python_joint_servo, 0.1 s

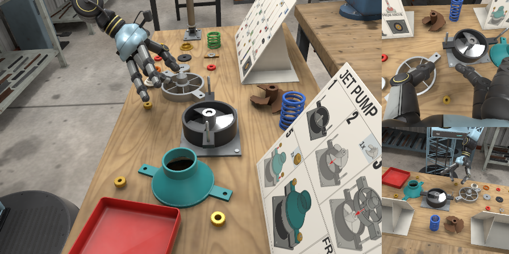R joints -56 45 -49 124 5 -13 132, 752 76 128, 68 -26 -68, -34 -94 2, 48, tips 0 -37 176, 30 125 157, 0 34 178, -30 124 157. Torso joints 472. Base. Camera 775 -712 536, 2 78 -62, 99 -10 -9
arm.servo_j([-0.985, 0.786, -0.853, 2.171, 0.094, -0.220, 2.299])
arm.gripper.move(0.048)
arm.move_thumb(0.000, -0.037, 0.176)
arm.move_index(0.030, 0.125, 0.157)
arm.move_middle(0.000, 0.034, 0.178)
arm.move_ring(-0.030, 0.124, 0.157)
torso.move(0.472)
base.move(0.000, 0.000, 0.000)

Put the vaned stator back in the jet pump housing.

arm.servo_j([-0.944, 0.734, -0.763, 2.185, 0.003, -0.292, 2.252])
arm.move_index(0.030, 0.124, 0.157)
